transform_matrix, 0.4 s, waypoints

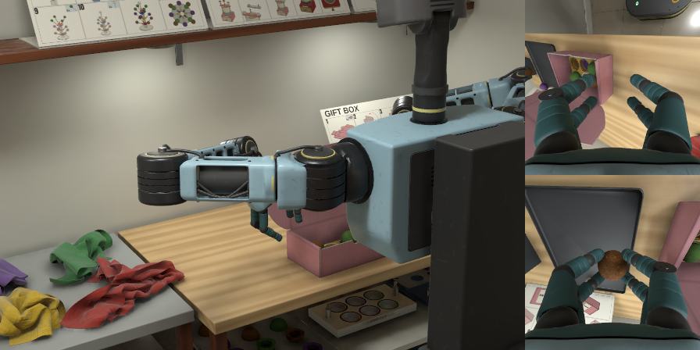R 465 -315 133, 10 -14 -99, -1 99 -14, 22, tips 19 -18 131, 19 20 131, -19 20 131, -19 -19 130. L 408 101 154, 0 -50 -87, 0 87 -50, 46, tips 18 31 131, 19 -31 131, -19 -31 131, -19 30 131. Base. Camera -972 952 827, 82 -47 -32, -51 -86 -3
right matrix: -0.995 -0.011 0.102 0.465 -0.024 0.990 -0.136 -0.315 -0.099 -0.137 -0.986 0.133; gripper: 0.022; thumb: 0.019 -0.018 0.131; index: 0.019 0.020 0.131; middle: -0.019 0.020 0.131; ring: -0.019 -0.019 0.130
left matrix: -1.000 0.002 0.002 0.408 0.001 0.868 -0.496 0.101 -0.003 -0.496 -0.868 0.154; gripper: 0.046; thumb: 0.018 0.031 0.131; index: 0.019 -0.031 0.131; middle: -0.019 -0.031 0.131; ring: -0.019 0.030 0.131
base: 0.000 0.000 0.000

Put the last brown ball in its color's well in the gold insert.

right matrix: -1.000 -0.021 0.015 0.437 -0.024 0.967 -0.254 -0.144 -0.009 -0.255 -0.967 0.121; gripper: 0.007; thumb: 0.018 -0.010 0.128; index: 0.019 0.008 0.127; middle: -0.019 0.008 0.127; ring: -0.019 -0.009 0.127
left matrix: -1.000 0.002 0.003 0.408 0.001 0.868 -0.497 0.102 -0.004 -0.497 -0.868 0.154; middle: -0.019 -0.032 0.131; ring: -0.019 0.031 0.131
